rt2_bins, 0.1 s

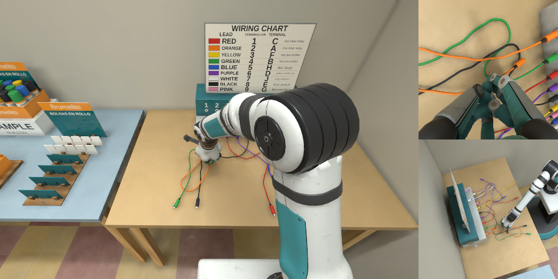R 569 187 887, 27 -3 -96, 16 -98 8, 14, tips 0 25 106, 9 -4 147, 4 9 147, 4 -10 126, 23 9 79. Base. Head 0 45. Camera 24 188 1557, 71 0 -71, 0 -100 0

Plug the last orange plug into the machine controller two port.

0 118 128 131 128 128 128 221 128 128 128 128 128 128 128 128 128 128 128 128 128 128 128 128 128 128 128 128
